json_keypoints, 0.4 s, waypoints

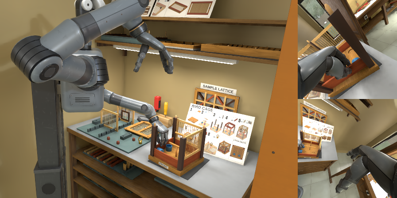R 301 -241 1440, 0 0 -100, 100 0 0, 96, tips 17 -13 122, 29 106 123, 6 107 125, -18 107 121. L 481 170 915, 9 -14 -99, -55 82 -17, 1, tips 17 -39 123, 24 -56 125, 6 -56 124, -13 -35 63. Camera 94 -1092 1588, 22 93 -29, 98 -21 6
{"right": {"points": [301.2, -241.3, 1560.5, 243.1, -241.3, 1440.5, 359.1, -241.3, 1440.4], "thumb": [16.9, -12.7, 121.9], "index": [29.1, 106.0, 123.5], "middle": [5.6, 107.0, 124.6], "ring": [-18.0, 106.8, 121.1]}, "left": {"points": [470.6, 187.2, 1033.2, 475.4, 178.7, 913.1, 486.9, 161.8, 916.6], "thumb": [16.6, -38.5, 122.9], "index": [24.3, -55.7, 124.8], "middle": [5.6, -55.9, 124.0], "ring": [-12.8, -35.4, 62.5]}}

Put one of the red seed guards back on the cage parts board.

{"right": {"points": [301.0, -241.3, 1560.5, 243.0, -241.4, 1440.5, 359.0, -241.3, 1440.5], "thumb": [16.8, -12.7, 121.9], "index": [29.1, 105.9, 123.5]}, "left": {"points": [469.3, 186.6, 1185.7, 474.3, 178.1, 1065.7, 485.7, 161.4, 1069.1], "thumb": [21.7, -68.9, 108.0], "index": [23.3, -39.2, 117.2], "middle": [5.6, -41.7, 116.0], "ring": [-13.0, -35.3, 62.5]}}
